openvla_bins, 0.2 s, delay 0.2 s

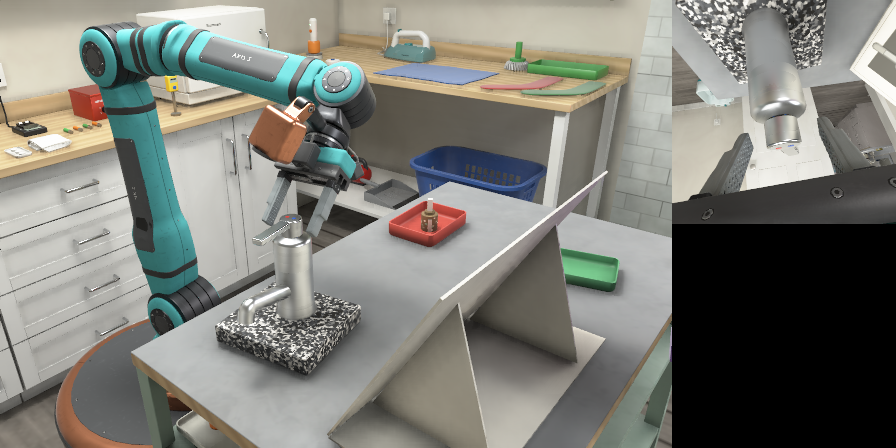R -66 -3 869, -36 90 -25, 85 21 -49, 70. Camera 551, -3 -90 -43

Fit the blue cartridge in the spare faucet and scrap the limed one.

138 102 135 127 128 128 163
